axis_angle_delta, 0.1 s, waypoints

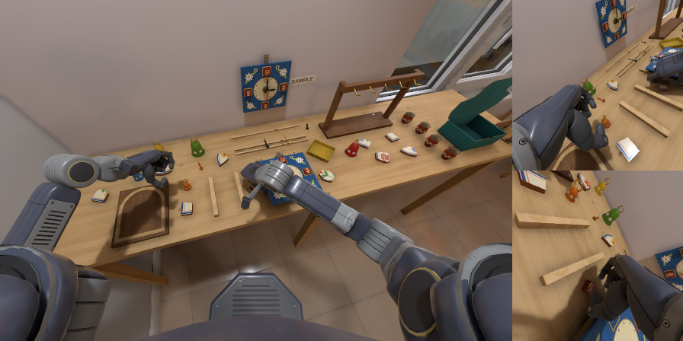R 470 5 873, 15 -15 -98, 70 71 0, 18, tips 17 24 106, 17 70 108, 6 44 74, -10 40 66, -22 39 59. L 434 270 990, 0 -34 -94, -98 16 -6, 20, tips 16 -23 106, 17 -71 107, 6 -44 74, -10 -41 66, -21 -39 59. Base. Head 0 55. Camera 105 1 1488, 57 0 -82, 0 -100 0

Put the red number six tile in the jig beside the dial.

right position: 0.0 -0.2 -2.4; rotation: 0.76 0.01 -0.65 0.2; gripper: 1.8; thumb: 0.0 0.0 0.0; index: 0.0 0.0 0.0; middle: 0.0 0.0 0.0; ring: 0.0 0.0 -0.1; little: 0.0 0.0 0.0
left position: 0.0 0.0 0.1; gripper: 2.0; thumb: 0.0 0.1 0.1; middle: 0.0 0.0 0.0; ring: 0.0 0.0 -0.1; little: 0.0 0.0 0.0
base: 0.0 0.0 0.0
head: -0.6 -0.3
